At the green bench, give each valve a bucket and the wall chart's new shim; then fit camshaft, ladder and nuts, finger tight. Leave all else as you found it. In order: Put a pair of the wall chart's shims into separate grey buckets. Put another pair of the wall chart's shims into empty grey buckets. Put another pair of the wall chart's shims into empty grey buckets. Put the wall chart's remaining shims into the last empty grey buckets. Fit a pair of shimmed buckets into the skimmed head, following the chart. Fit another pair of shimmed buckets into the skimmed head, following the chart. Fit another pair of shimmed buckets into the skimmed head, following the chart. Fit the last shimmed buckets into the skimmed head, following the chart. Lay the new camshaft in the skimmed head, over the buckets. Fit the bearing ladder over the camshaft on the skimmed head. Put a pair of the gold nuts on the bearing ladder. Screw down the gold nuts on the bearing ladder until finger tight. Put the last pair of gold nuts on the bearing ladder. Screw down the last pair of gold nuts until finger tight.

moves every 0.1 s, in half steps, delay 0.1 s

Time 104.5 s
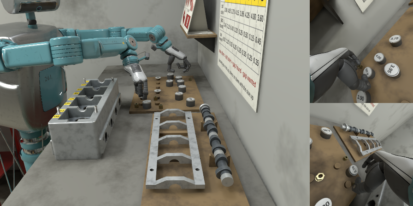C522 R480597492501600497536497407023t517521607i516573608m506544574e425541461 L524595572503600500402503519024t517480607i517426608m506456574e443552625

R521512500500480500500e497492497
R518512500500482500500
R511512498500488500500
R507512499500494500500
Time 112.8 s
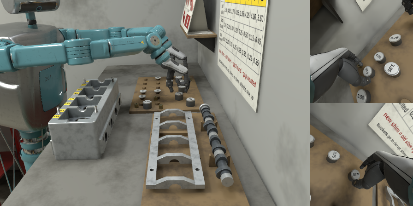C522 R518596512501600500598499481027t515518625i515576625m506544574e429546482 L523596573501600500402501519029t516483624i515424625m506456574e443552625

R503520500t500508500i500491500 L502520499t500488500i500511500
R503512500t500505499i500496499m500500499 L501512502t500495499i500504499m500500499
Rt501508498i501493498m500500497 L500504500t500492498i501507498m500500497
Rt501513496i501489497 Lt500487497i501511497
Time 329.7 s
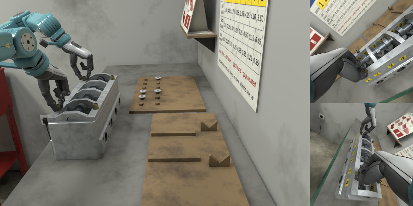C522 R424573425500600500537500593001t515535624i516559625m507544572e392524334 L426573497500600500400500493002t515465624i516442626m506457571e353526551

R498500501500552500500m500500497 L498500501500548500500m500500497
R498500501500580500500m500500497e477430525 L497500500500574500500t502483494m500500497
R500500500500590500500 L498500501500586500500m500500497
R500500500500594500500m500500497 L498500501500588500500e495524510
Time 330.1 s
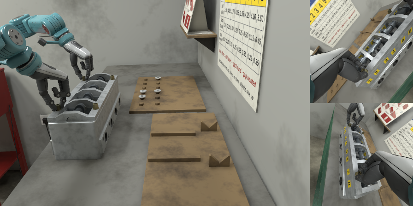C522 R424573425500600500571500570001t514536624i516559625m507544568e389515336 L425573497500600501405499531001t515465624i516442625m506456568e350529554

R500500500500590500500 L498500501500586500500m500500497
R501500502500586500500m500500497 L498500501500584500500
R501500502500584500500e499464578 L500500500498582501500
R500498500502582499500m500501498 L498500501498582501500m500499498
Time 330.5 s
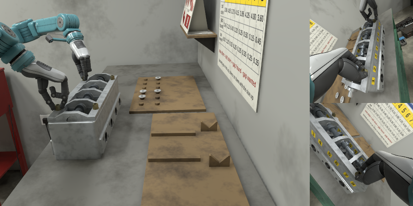C522 R424573425500600500599500513001t514535624i516558625m507544565e388504350 L425573497500600501441500581001t515465624i516442625m507456565e352534555

R501500502500582500500 L498500501500582500500e552506468
R501500502500578500500e512502572 L500500500500578500500
R501498502500552500500 L500500500500552500500
Rt505518493m500500499
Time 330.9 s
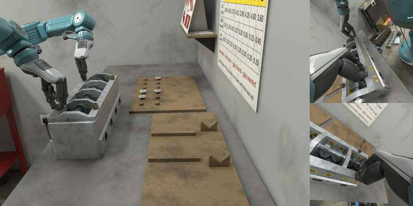C522 R424573425500600500591500458002t514535624i516558625m507545564e388501366 L425573497500600500493500600002t515465624i516442625m507455563e362536549

hold
hold
R501500502500534500500 L501500502500534500500
R501500502500562500500 L501500502500562500500
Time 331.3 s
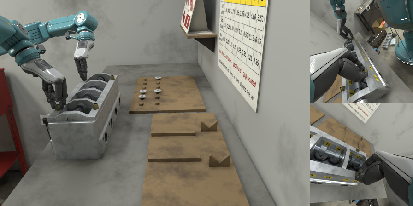C522 R424573425500600500587500451002t514535624i516558625m507545563e389501368 L425573497500600500500500600002t515465624i516442625m507455563e364536547

R501500502500546500500 L501500502500546500500
L498500501502518499500
L498500501
R503498500501500502500
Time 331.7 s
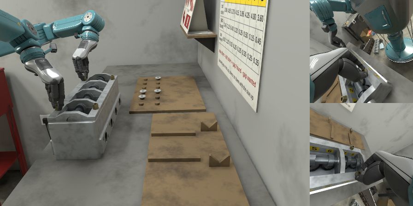C522 R424573425501600499571499430002t514535624i516558625m507545563e389502376 L425573497501600500528500596002t516465624i516442625m507455563e370537542

hold
R503500500501506502500 L500500500501504502500
R503500500501534502500 L501500502501532502500
R503498500500558500500 L501500502500556500500
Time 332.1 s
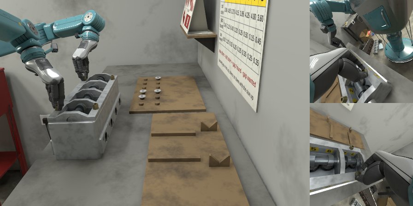C522 R424573425500600500568500427002t514535624i516558625m507545563e390502376 L425573497500600500532500595002t516465624i516442625m507455563e371537541

R503498500500544500500 L501500502500544500500
L498500501500518500500
Lt499484494e499492498
hold
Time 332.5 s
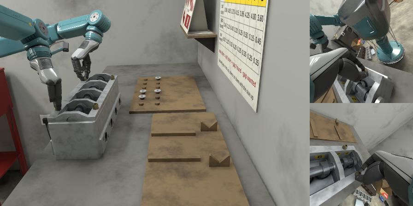C522 R424573425500600500548500412002t514535624i516558625m507545563e390504382 L425573497500600499555500584002t517465624i516442625m507455563e376538535

hold
R500500500500500500500
Rt506519494
hold
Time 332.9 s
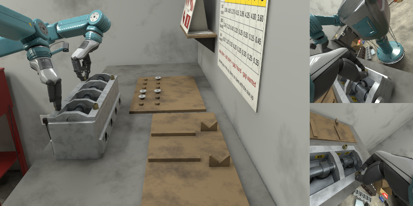C522 R423573425500600499547499412002t515535624i516558625m507545563e390504382 L425573497500600499555500584002t517465624i516442625m507455563e376537534

hold
Rt504516495i502488496 Lt498486495i503517494
Rt501507498i501495498 Lt499494498i501507498
R503498500t499500500i500501500 Lt500501500i500499500
Rt500499500 L501500502
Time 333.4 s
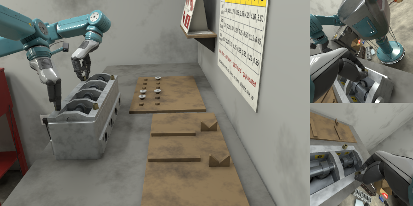C522 R423573425500600499548499412002t516535624i516559625m507545563e390504382 L425573497500600499555500584003t517465624i516441626m507455563e376537534

R503500500503500500500t500498500i500501500 Lt500502500i500499500
Ri500502500 L500500500t500502500i500499500
Rt501497499i500503500 Lt500504500i499497499
Lt500502500
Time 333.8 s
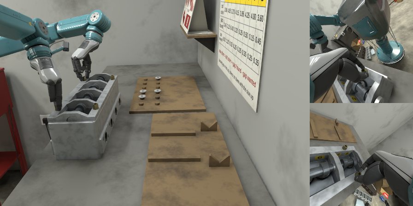C522 R424573425500600500547500412006t515532625i516560625m507545563e390504381 L425573497500600500554500584006t517467624i515439626m507455563e376537534

Rm500500501
Rt500498500m500500502 Lt500501500i500498500m500501505
Ri500501500m500499507 Lt499501500m500501504
Rm500499504 Lm500501508
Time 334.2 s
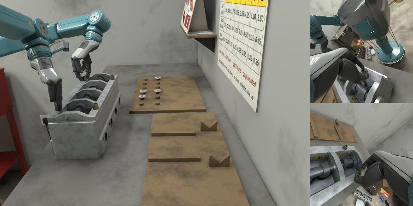C522 R424573425500600500547500412009t515529624i516563625m507545564e390504381 L425573497500600500554500584009t517470624i515436625m507456564e376537534

R500500500500498500500i499501500m499499507 L500500500500498500500
R500500500500470500500m499500505 L500500500500468500500t499501501m500499504
R500500500500432500500m499500505 L500500500500428500500m500500502
R498498501500412500500m500500502 L498498501500406500500m499500502e434498570
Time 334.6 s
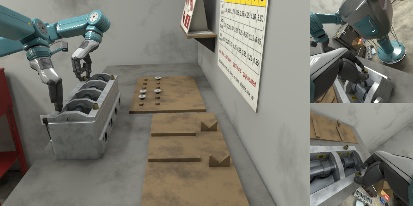C522 R424573425500600500555500416010t515529624i515564625m506543571e390504380 L426573497500600500547500588010t516471624i515435625m507457571e374537537

R500498500500408500500m500500502e494492423 L500498500500402500500
R500500500500406500500 L500500500500402500500m500500502
R500500500500408500500 L499500498499402498500
R499500498500426500500 L499498498499420498500
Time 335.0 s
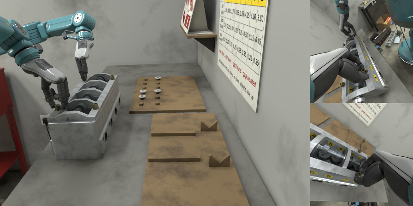C522 R424573425500600500595500469010t515529624i515564625m506543574e390503364 L426573497500600501478499598011t515471625i515435625m506457573e360536550

R500500497500448500500e497512447 L499498498497446500500e466486516
R502500499500470500500 L500500500497472500500
hold
L501500502500498500500
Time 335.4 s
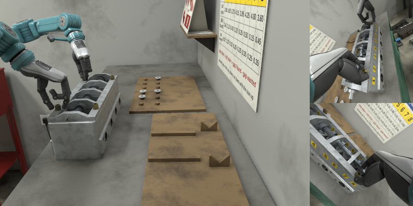C522 R424573425500600500599500510010t515529624i515564625m506543574e389505352 L425573497500600500439500580011t515471625i515435625m507457574e352534554

R501502502t500501500 Lt500497500i500501500
Rt500504500i501496500 Lt500494499i500504500
Lt500494499
Rt500504500i500496500 Lt500495500i500505500
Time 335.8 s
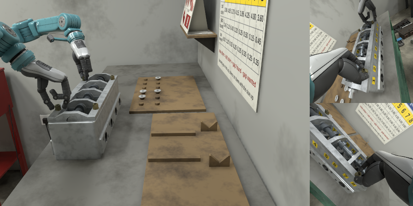C522 R424573425500600500599500511009t515530624i515564625m506543574e390506352 L425573497500600500439500579008t515469625i515436625m507457574e352534554

Rt500503500i500496500 Li501505500
Rt500498500i500496500 Lt500500499i500502500
Rt500503499i500498499 Lt500493497i501508497m500500498
R500500500t501510497i502492497m500500497 Lt501486495i502514495m500500497
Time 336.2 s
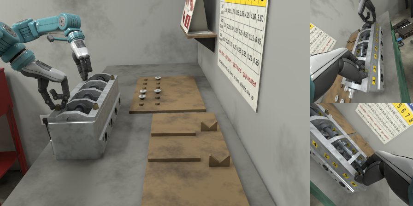C522 R424573425500600500599500511005t515531624i516559625m506543574e390506352 L425573497500600500439500579003t515466624i516440626m507457574e352534554

Rt501517495i502486494 Lt502483494i503516494m500500497
Rt501517494i502485494m500500497 Lm500500497
R500498500500502500500m500500497 L500500500500502500500t502483494i503516494m500500497
R500498500500526500500i503485494m500500497 L499500498500526500500m500500497
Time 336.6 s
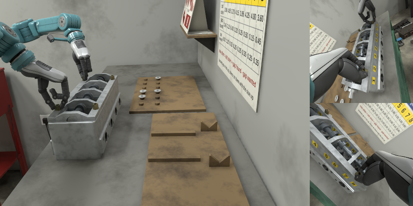C522 R424573425500600500599500510002t516534624i516558624m506544571e390506352 L426573497500600500439500579001t516465624i516441625m507456570e352534554

R500498500500556500500t501516495m500500497 L499500498500556500500m500500497
R500498500500550500500m500500497 L499500498500550500500
R500498500 L499500498500524500500m500500497
Rt505516494m500500497
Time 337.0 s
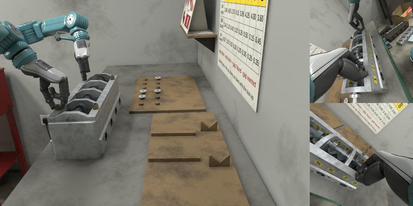C522 R424573425500600500598500481001t513534624i517557624m506544567e390504359 L426573497501600500464500593001t518464624i516441625m507456567e357536552

R500500500500500500500 Lt498483494m500500497
Rm500500497
R500498500500502500500 Lt498486495i502514495
R500498500500528500500e496490530 Lt500494498i501506498
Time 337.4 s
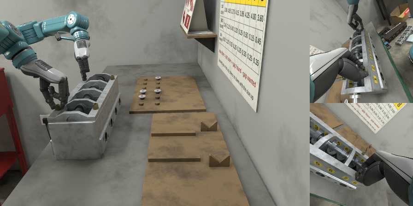C522 R424573425500600500598500481001t514534623i517557624m506544564e390504360 L426573497501600500465500594001t518464624i516441625m507456564e357536552

R500498500500558500500t505516495m500501499 Lt501500500i500499500m500500501
R500498500499550498500 Lt500501500
Lt500502500i500498500
R500498500500504500500 Lt500502500i500498500
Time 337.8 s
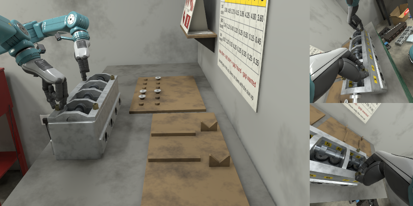C522 R424573425500600500588500453002t514534624i517557624m506545563e390502368 L426573497500600500465500594004t518466624i516439625m507456565e357536552

Lt500502500i500497500
R500500500500502500500t506517494 Lt500502500i500498500
R500500500500526500500 Lm500500502
R500498500500556500500 Lt499502500m500499504
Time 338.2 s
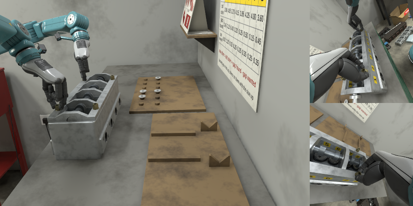C522 R424573425500600500587500450002t515534624i517557624m506545563e390502368 L425573497500600500465500594008t518469624i516436625m507456565e357536552

R501498502500550500500e498500544 Lt498502500i499499500m500500504
hold
Lm499500502
Lm499500502
